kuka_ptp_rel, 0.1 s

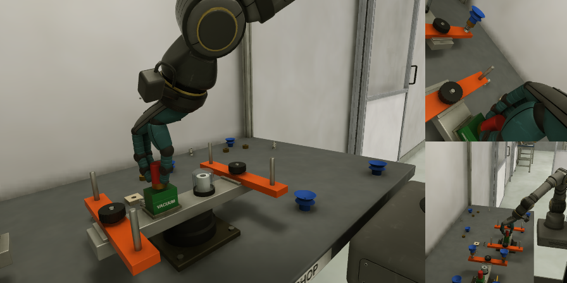R joints -91 20 -40 103 -21 37 60, 370 362 121, -2 0 -100, 98 19 -2, 13, tips 12 25 104, 18 51 105, 3 51 105. Torso joints 519. Base. Camera 58 506 247, 76 -61 -23, -63 -77 -6

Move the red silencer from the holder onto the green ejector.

PTP_REL {A1 0.90, A2 4.55, A3 -0.38, A4 -5.69, A5 3.09, A6 7.90, A7 6.78}
GRIP(0.4)
